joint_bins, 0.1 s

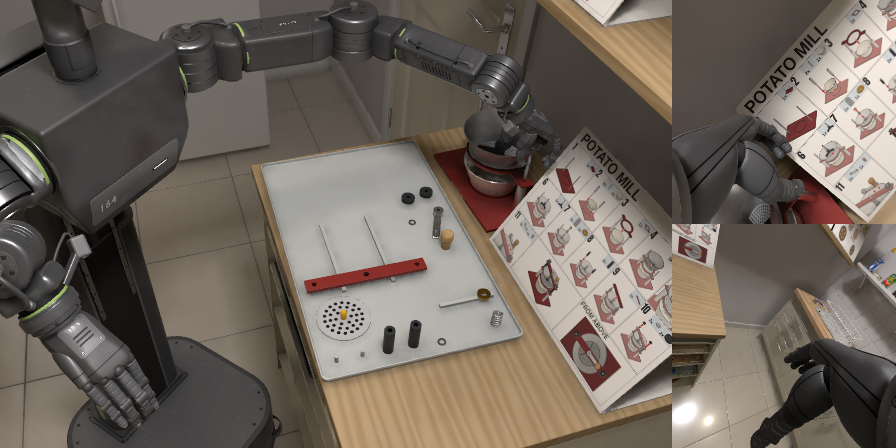R joints 142 87 -119 137 80 -80 51, 401 -299 318, 0 0 -100, 100 0 0, 81, tips 13 -10 103, 18 89 104, 3 90 105, -11 90 102, -24 88 86. L joints 87 60 -87 66 60 -64 52, 629 513 206, 1 0 -100, -77 -63 -1, 34, tips 13 -16 104, 20 -62 106, 6 -63 105, -9 -34 54, -18 -33 49. Torso joints 775. Base. Camera 848 -521 1012, -38 60 -70, 84 54 0

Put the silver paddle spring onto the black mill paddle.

128 128 128 128 128 128 128 255 128 128 128 128 128 128 128 128 128 128 128 128 128 128 128 125 121 128 129 125 129 132 109 128 128 128 128 128 128 128 128 128 128 128 128 128 128 128 128 128 128 128
